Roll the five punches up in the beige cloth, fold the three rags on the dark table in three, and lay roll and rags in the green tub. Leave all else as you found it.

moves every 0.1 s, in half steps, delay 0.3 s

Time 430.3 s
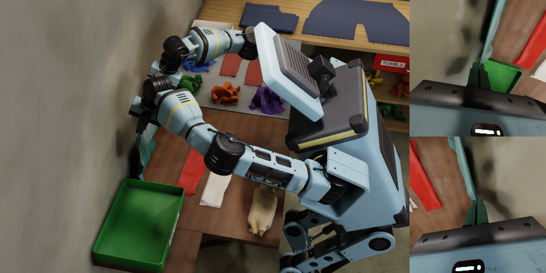C542 R462786625466594499408467520002e549747660 L452785579469594514593534482002e519748513

R551526489496500486500 L551524489496500486500
R552524490496500486500 L551524489496500486500
R551520491497498488500 L550520490497502488500
R548518491498498489500 L548518491498500489500
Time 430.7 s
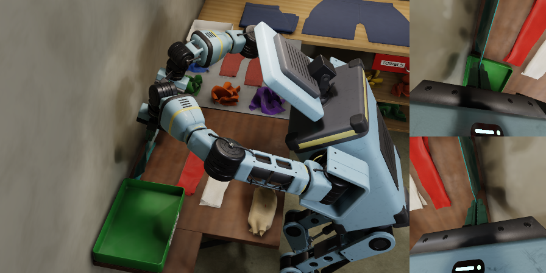C542 R472793623474597497405476521002e551749667 L463792577478597512595524481002e519748506

R542514492499500491500 L543512491499500491500
R535510493 L534510491499500494500
R525506495500500496500 L525506495
R515502498 L515502498
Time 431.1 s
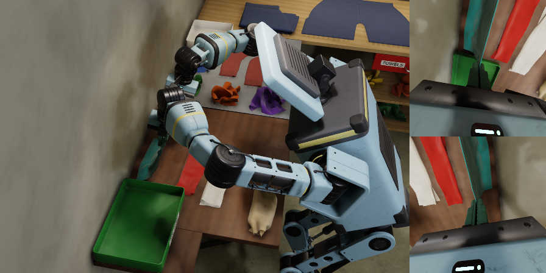C542 R483797621482598495404484521002e553749672 L473796574485598510597516481002e519749501

R508502498 L506500499
hold
R500500500
hold
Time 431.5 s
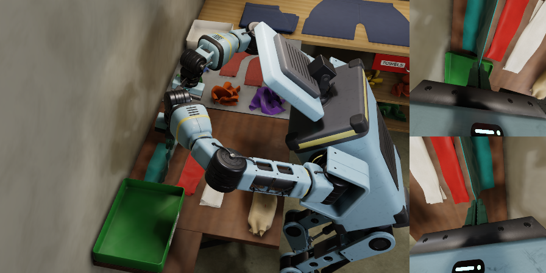C542 R488798620485599495403486521002e554749674 L478797573487599510597515481002e519749499

hold
hold
hold
hold
